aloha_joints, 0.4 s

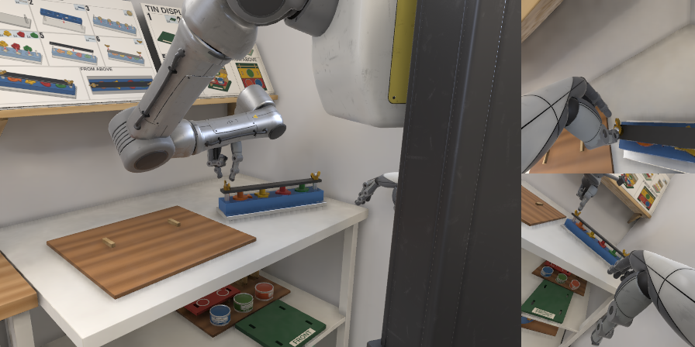R joints -34 13 -29 133 -4 -41 1, 357 -160 61, 31 12 -94, 88 33 34, 104, tips 9 -10 133, 25 112 135, 7 113 135, -11 113 131. L joints 36 33 -58 108 11 -106 103, 601 181 120, 1 -1 -100, -75 -66 0, 15, tips 15 -29 134, 17 -72 135, 7 -47 80, -11 -43 71. Torso joints 902. Base. Camera -486 400 415, 93 -27 -25, -28 -96 2
[0.625, 0.576, -1.006, 1.892, 0.200, -1.848, 1.800, 0.14, 0.015, -0.029, 0.134, 0.017, -0.072, 0.135, 0.007, -0.047, 0.080, -0.011, -0.043, 0.071, -0.593, 0.220, -0.503, 2.323, -0.067, -0.715, 0.014, 1.00, 0.009, -0.010, 0.133, 0.025, 0.112, 0.135, 0.007, 0.113, 0.135, -0.011, 0.113, 0.131, 0.902, 0.000, 0.000, 0.000]

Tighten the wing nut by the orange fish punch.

[0.607, 0.654, -1.077, 1.927, 0.185, -1.647, 1.655, 0.00, 0.016, -0.040, 0.132, 0.018, -0.061, 0.132, 0.007, -0.047, 0.077, -0.011, -0.044, 0.069, -0.592, 0.220, -0.503, 2.322, -0.067, -0.714, 0.014, 1.00, 0.009, -0.010, 0.133, 0.025, 0.112, 0.135, 0.007, 0.113, 0.135, -0.011, 0.113, 0.131, 0.903, 0.000, 0.000, 0.001]
